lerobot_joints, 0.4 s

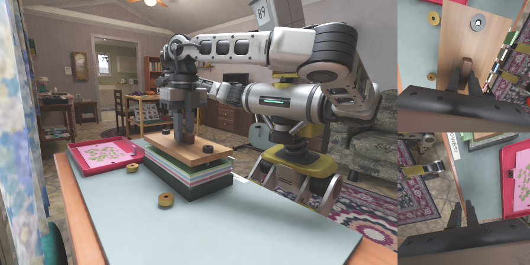R joints 114 62 -87 115 111 -107 -33, 358 -257 144, 0 0 -100, 100 0 0, 12. L joints 113 5 -98 71 113 -92 -25, 467 -22 120, 0 0 -100, -100 -1 0, 19. Torso joints 236. Base. Camera 745 400 255, -59 -77 -24, -79 61 2
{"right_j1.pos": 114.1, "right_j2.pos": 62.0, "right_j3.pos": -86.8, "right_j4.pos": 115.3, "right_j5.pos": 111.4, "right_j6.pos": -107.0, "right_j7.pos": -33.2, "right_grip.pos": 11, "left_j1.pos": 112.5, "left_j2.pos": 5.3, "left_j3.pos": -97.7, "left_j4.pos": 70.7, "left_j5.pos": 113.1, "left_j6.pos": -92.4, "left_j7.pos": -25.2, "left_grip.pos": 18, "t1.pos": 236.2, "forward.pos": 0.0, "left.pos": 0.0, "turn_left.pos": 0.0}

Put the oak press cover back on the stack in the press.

{"right_j1.pos": 114.1, "right_j2.pos": 62.0, "right_j3.pos": -86.8, "right_j4.pos": 115.3, "right_j5.pos": 111.4, "right_j6.pos": -107.0, "right_j7.pos": -33.2, "right_grip.pos": 11, "left_j1.pos": 112.5, "left_j2.pos": 5.1, "left_j3.pos": -97.6, "left_j4.pos": 70.8, "left_j5.pos": 113.1, "left_j6.pos": -92.4, "left_j7.pos": -25.0, "left_grip.pos": 0, "t1.pos": 236.2, "forward.pos": 0.0, "left.pos": 0.0, "turn_left.pos": 0.0}
